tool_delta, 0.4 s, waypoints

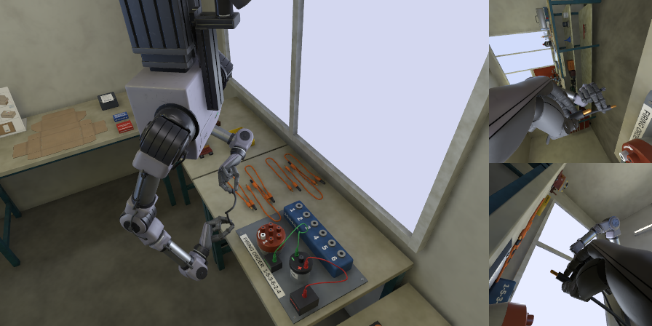R -121 1042 871, 94 -14 32, -35 -33 88, 8, tips 15 35 124, 22 59 126, 5 56 126, -12 41 58, -27 38 53. L -102 930 960, 25 51 -82, 96 0 29, 8, tips 13 -35 124, 21 -58 126, 5 -58 124, -12 -43 56, -28 -41 51. Base. Camera 1983, -4 64 77, 100 6 0

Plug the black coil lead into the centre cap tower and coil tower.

R462493491500501496492t502517495i499491497m500490496r500501498l500501498 L526484499505495496492t503483494i499513495m500507497r500500500l500500500 B500500500
